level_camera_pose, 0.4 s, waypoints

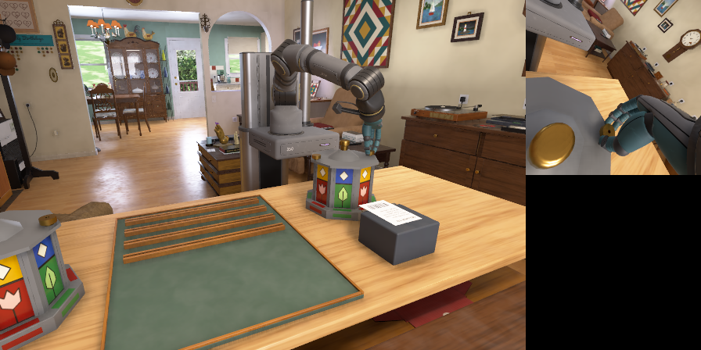R 304 218 864, 0 100 0, 62 0 78, 17, tips 13 24 104, 20 53 105, 5 54 104. Base. Camera 381, -1 32 95, 100 2 0
R576554466500600500562500578017t500500500i500500500m500500500 B500500500

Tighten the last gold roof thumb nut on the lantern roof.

R577554466500600500599500510002t501516495i499496499m500494498
